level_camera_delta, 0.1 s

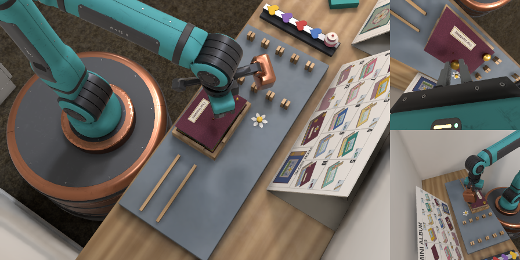R 1 1009 461, 0 100 -1, -27 1 96, 20. Base. Camera 1140, -5 93 37, 100 5 0

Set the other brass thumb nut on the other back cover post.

R539494539501480500480 B500500500
